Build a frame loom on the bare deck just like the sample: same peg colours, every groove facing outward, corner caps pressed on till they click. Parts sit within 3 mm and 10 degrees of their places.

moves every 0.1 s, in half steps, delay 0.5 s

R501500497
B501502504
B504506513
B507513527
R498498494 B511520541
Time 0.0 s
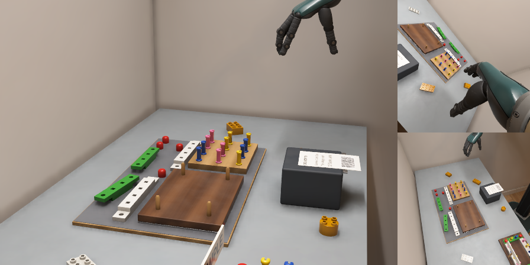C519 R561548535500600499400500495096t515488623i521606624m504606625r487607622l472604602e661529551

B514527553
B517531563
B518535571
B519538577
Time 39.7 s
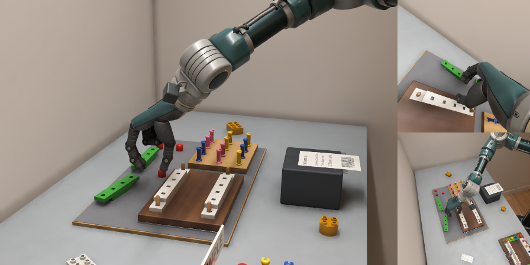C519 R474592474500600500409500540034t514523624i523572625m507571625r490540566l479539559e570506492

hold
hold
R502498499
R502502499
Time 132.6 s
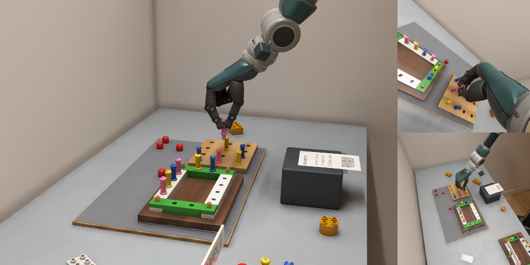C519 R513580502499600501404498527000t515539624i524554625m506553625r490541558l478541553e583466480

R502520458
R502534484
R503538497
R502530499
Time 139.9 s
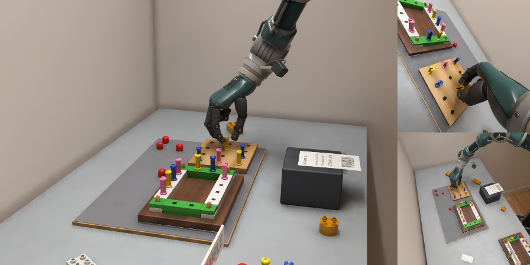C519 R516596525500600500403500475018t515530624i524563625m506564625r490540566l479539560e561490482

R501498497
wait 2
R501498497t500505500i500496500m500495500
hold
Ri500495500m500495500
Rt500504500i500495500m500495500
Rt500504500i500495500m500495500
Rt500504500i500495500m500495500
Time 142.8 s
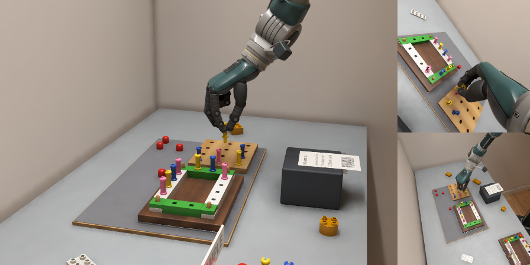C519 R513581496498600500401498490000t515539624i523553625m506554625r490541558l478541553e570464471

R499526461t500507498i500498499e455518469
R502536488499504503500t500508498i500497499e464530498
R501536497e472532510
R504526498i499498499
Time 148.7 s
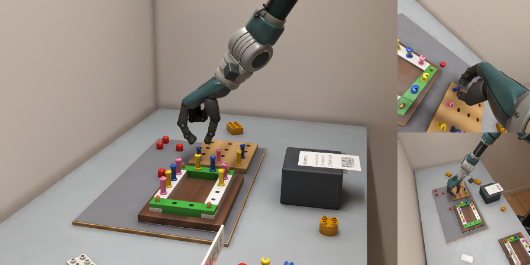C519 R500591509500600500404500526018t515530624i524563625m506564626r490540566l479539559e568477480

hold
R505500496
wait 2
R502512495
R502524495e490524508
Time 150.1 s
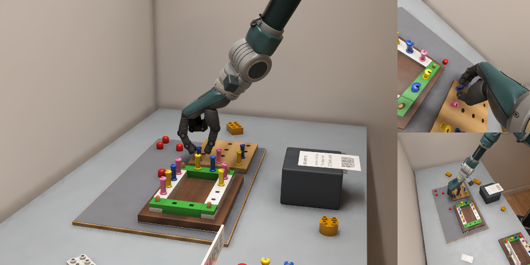C519 R500597509500600500403500526018t515530624i524563625m506564626r490540566l479539559e565481481

R503500492
hold
R502500495
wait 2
Rt500503500i500499501m500496500
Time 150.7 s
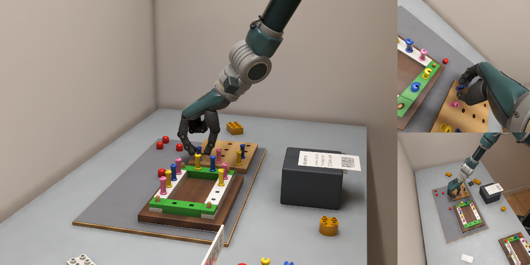C519 R500597509500600500404500526018t515530624i524563625m506564626r490540566l479539559e565482480

Rt500505500i500497501m500494500
Rt500505500i500496500m500494500
Rt500505500i500494500m500494500
Rt500505500i500494500m500494500
Rt500505500i500494500m500494500
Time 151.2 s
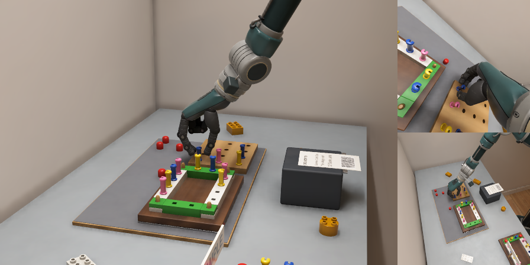C519 R500597509500600500404500526018t515530624i524563625m506564626r490540566l479539559e565482480

Rt500505500i500493500
Rt500504498i500498499m500498498
Rt501508497i499497498m500496497r500501498l500500498
Rt501509496r500500497l501500497
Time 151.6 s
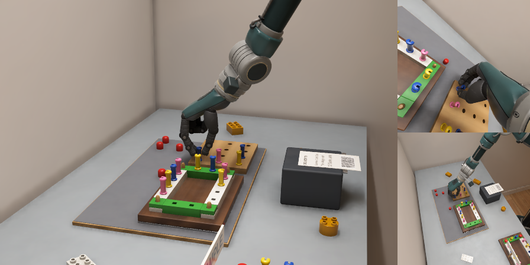C519 R500597509500600500404500526007t515535624i524559626m506557626r490540566l479539559e565482480

R503498497t501506498i499498499m499497499
R503484497t500504499r500500497l501501498
R502466495r500500497l500500498
R504442494l500500498
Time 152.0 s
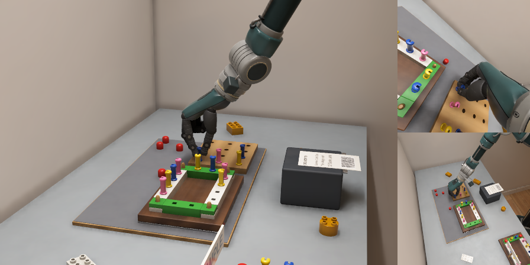C519 R500597509500600500404500526001t515538625i524554626m506553626r490540566l479539559e565482480

R505426491t500506498i499496498r500501498l500500498
R508434473
R510454452e541470505
R512478445e577504550
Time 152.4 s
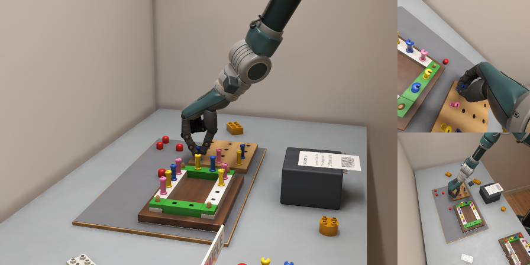C519 R500596509500600500403500526000t515539624i524555626m506553626r490540562l479540556e565481481

R511490454499500503500i499496499m500496498r499501499l500501499e576526562
R512498456501500502500t500507498r499501498e551530544
R509500455t500505498i499497499m500497498e530522526
R509500453501500502500e518518518
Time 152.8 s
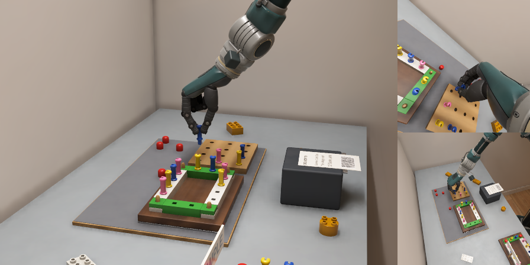C519 R500583507500600501404500526000t515539624i524554625m506553626r491541560l479540554e568471476

R511500439m500498499e519522520
R516500409501500502500r500500501e524532527
R521500383502500504500e514538524
R523498373e499538518
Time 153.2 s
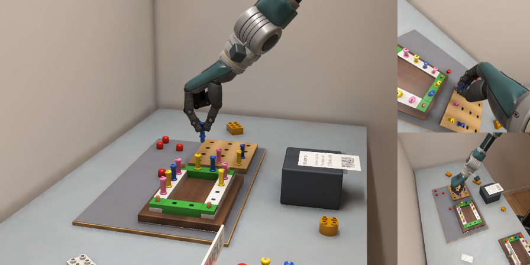C519 R502581498499600500404499527000t515539624i524554625m506552625r490542558l479541553e584474486

R521500385501502502500t500507498i499495499m500497499r500500499e486534512
R516500409501502502500t501508498m500496499r500501498l500500499e477528507
R513510438m500496498
R508524466i499495498l500501499
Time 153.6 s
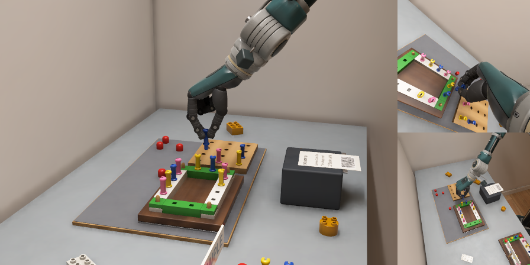C519 R504581485498600501404498527000t515539624i523555625m506552625r490542558l478541553e590478491

R504536488t500505499i499496499m500498499
R501536497i499496498l501500500
R502526499r500500501l501499501
R501512497
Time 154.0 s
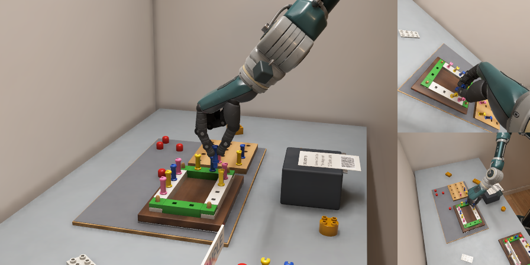C519 R508581462496600502404496528000t515539624i524554626m506552626r490542558l478541552e589485494

hold
hold
hold
hold
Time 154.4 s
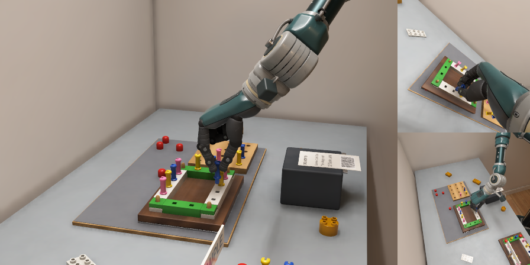C519 R509587458496600502404496528000t515539624i524554626m506552625r490543557l478542551e584490494

hold
R501498502
hold
R501498502
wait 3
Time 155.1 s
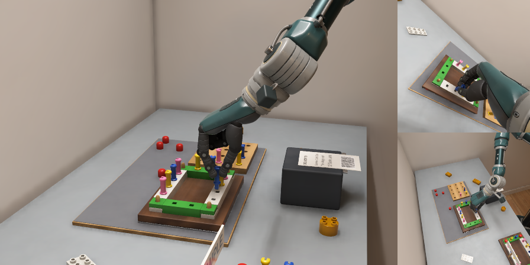C519 R509588458496600502404496528000t515539624i524554625m506552625r490543558l479541552e583491495

R503502497503504501500
R503506497506506500500
R503508497506506498500
R502508499
R502508499
R502510499
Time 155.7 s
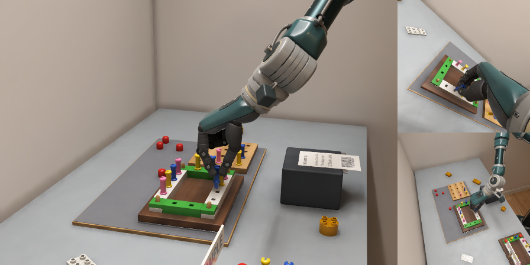C519 R509588458496600502404496528000t515539624i524554625m506552625r490543558l479541552e584490495

R501510497
R501510497
R502510499
R502510499
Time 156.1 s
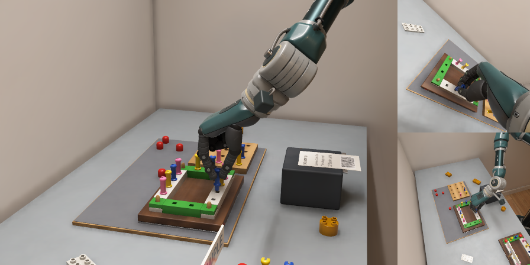C519 R509590458497600505405496531000t515539624i524554625m506552625r490543558l479541552e582492494

hold
hold
hold
Rt500503499i500498500m500499500
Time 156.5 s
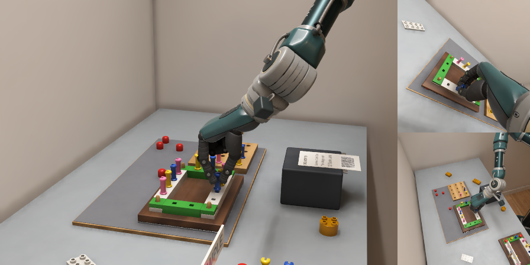C519 R509592458497600505405496531000t515539624i524554625m506552625r490543558l479541552e580493494

Rt500501500i500499500m500499500
Rt500499500i500501500m500501500
Rt500498500i499502500m500502500
Rt500498500i500502500m500503500
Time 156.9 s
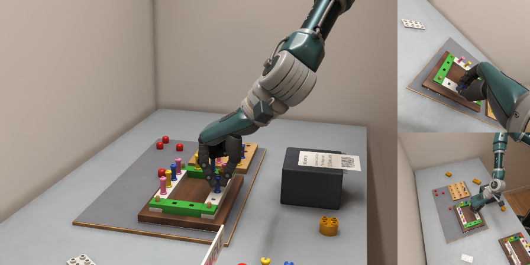C519 R509593458497600505405496531000t515539624i524554625m506552625r490543558l479541552e580494494

Rt500497500i500503500m500503500
Rt500493500i500508499m500511500r500500502l500499502
Ri500507500l500499504
Ri500504500m500506500r500497504l500499503
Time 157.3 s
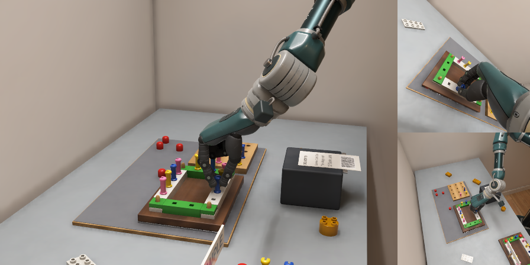C519 R509593458497600505405496531000t514538625i524555626m506552626r490543558l479541552e580494494

Rr500498504
R502492499r500500503l500500502
R502478499r500501503
R502468506500502500500r500500502
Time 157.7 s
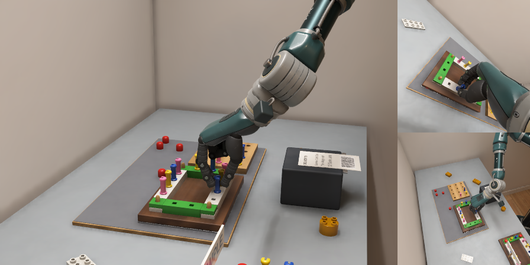C519 R509593458497600505405496531009t514535625i524559625m506557625r490543558l479541553e580494494

R502468516l501500502
R504478540500506500500r500499501
R504490576497510499500
R505498606497514499500r500500501
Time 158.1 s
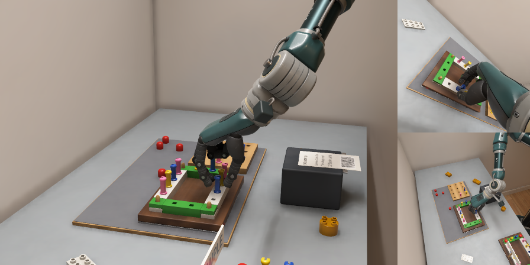C519 R509593458497600505405496531018t514530625i524564625m506564625r490541563l478540556e580494494

R506500623496516500500
R507498627496516500500
R506498630497516497500
R505498615497514497500
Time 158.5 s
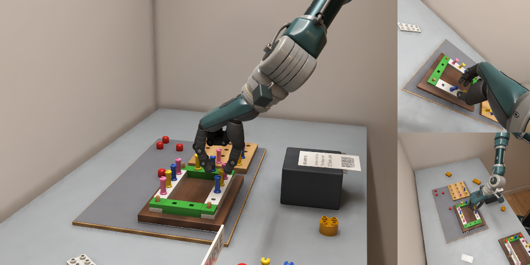C519 R509587462497600505406496533018t514530625i524564625m506564625r490540565l479540559e584489494

R504502587497512499500
R503508553500508500500
R501520523
R500524506
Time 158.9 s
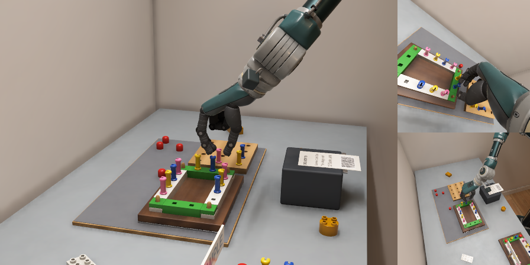C519 R510587486499600502410498543018t514530625i524564625m506564625r490540566l479540559e592483494

hold
hold
hold
hold
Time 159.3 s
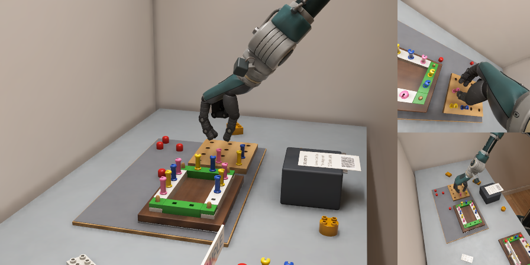C519 R511588505500600500414500550018t514530625i524564625m506564625r490540566l479540559e591480492

hold
R502512495
R502524495
R502532495
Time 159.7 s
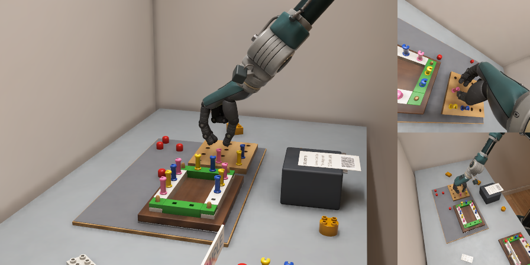C519 R511591506500600500414500551018t514530625i524564625m506564625r490540566l479540559e590483494

R502530499
R501520497
hold
hold
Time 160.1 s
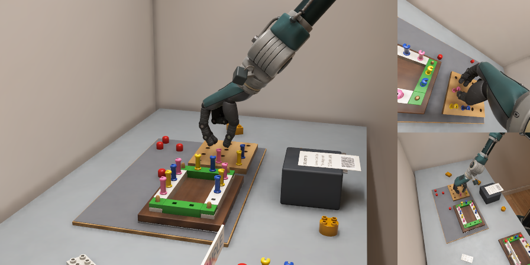C519 R511593505500600500414500550018t514530625i524564625m506564625r490540566l479540559e590484494

hold
Rt501506500i500495500m500495500
hold
Rt500506500i500494500m500495500
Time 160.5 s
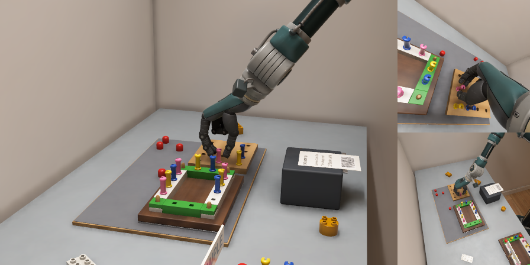C519 R511598505500600500414500550018t514530625i524564625m506564625r490540566l479540559e590489496

Rt500505500i500494500m500495500
Rt500505500i500494500m501495500
Rt500505500i500494500m500494500
Rt500502499i499498499m500499499
Rt500507497i499497498m500498498r500500499l500500499
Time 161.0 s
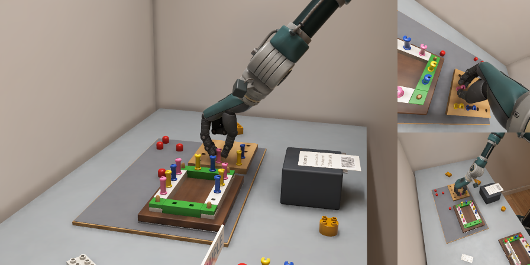C519 R511598505500600500414500550009t515535625i524559626m506559626r490540566l479540559e590489496

Rt501511496i499496498m500497497r500500497l500500497
Rt501510497
R501492497t501508497m500496498r500500497
R501476497i498495498r500500497l501501498
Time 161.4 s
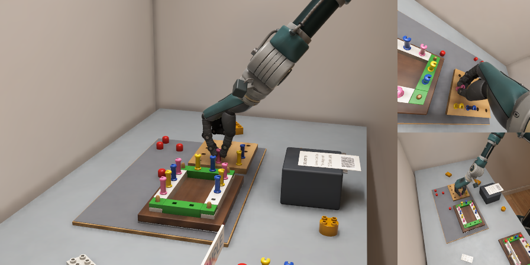C519 R511598505500600500414500550001t515538625i525554626m506554626r490540566l479540559e590489496

R504452498l501501498
R503428497r500500497l501501498
R501426482500498500500l500500498
R498442458500494500500r500501497l500500498
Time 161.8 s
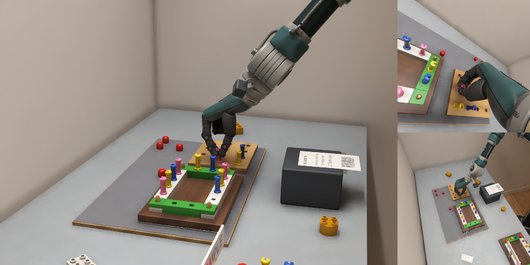C519 R511598505500600500414500550000t515540624i524554626m506555625r490540563l479540557e590489496

R495466426501490502500
R493486399501488502500r500501498l500501498
R490496378501486502500
R491500369501484502500
